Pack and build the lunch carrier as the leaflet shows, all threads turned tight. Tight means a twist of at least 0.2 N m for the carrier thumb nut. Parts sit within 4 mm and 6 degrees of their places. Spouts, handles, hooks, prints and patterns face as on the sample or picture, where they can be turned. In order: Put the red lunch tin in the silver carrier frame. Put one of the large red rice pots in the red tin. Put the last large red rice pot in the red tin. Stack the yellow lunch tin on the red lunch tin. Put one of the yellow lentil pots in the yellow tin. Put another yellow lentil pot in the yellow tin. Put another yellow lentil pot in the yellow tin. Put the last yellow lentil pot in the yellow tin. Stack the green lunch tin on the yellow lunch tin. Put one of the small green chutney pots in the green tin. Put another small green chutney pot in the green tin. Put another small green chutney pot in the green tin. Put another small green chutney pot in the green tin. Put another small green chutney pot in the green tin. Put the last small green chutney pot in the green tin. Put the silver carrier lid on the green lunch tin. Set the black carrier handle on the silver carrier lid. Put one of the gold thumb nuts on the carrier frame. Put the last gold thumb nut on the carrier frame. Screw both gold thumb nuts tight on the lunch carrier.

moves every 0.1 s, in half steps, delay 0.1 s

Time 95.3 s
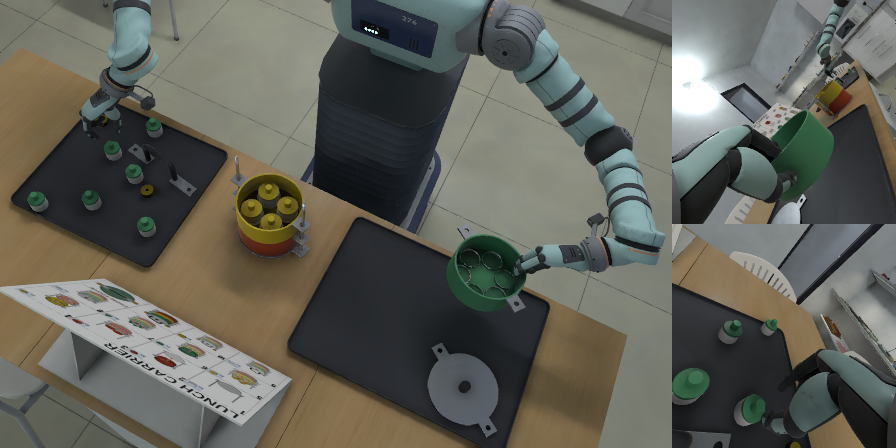C560 R399762453500600500408500461017t513519605i513560606m506537562e422691533 L603746374450586492585551512000t514463602i518454604m504452604e661743445

L424442538502488502500
L415456541502484502500i498518490m500510494e498502498
L411468543500484500500e493500491
L409476543500488500500
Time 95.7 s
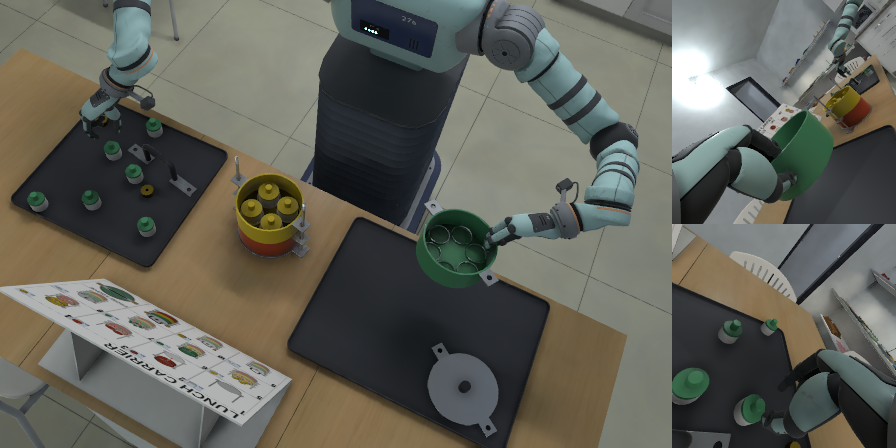C560 R399762453500600500408500461017t513519605i513560606m506537562e422691533 L585736382451587489584550521000t514463602i518454604m504452604e662740445

L409476543502490502500
L411478543502488502500
L417478539500490502500
L426480536500492502500e474484463
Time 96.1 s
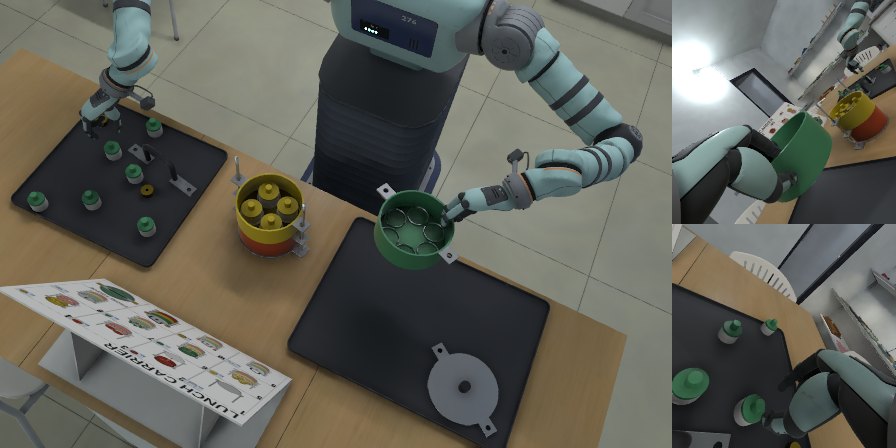C560 R399762453500600500408500461017t513519605i513560606m506537562e422691533 L565732390453587485582549529000t514463602i518454604m504452604e661736440

L432482535500492502500e466490460
L434482533500492502500e460496458
L432482531500492502500e451498452
L432480531500490502500e441498451
